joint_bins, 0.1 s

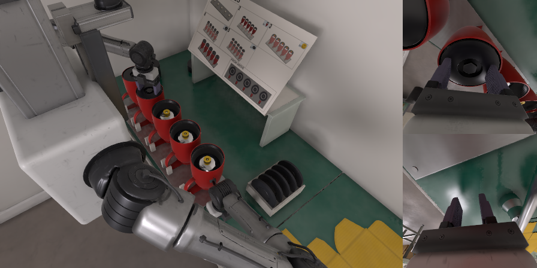R joints 58 56 -110 128 44 -68 3, 280 -239 801, 0 0 -100, 99 -15 0, 36. L joints 43 76 -60 134 72 -86 -92, 337 343 973, 0 0 -100, 53 -85 0, 71. Torso joints 393. Base. Camera 19 -471 1691, 38 50 -78, 80 -59 0

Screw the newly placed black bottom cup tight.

128 128 128 128 128 128 128 98 129 129 127 128 128 128 87 192 128 128 128 128
